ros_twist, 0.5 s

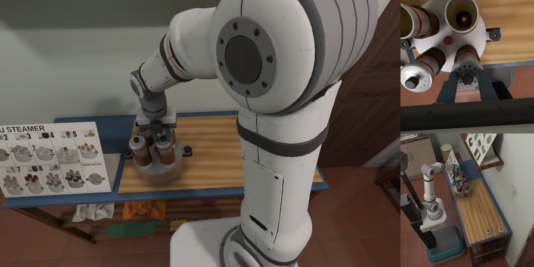R 408 230 254, 0 -1 -100, -4 -100 1, 32. Base. Camera 0 142 753, 64 -6 -77, -10 -100 0

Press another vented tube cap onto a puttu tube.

twist: {linear: {x: 0.034, y: -0.158, z: 0.054}, angular: {x: 0.00, y: 0.00, z: 0.00}}
gripper: {position: 0.032}
cmd_vel: {linear: {x: 0.000, y: 0.000}, angular: {z: 0.000}}
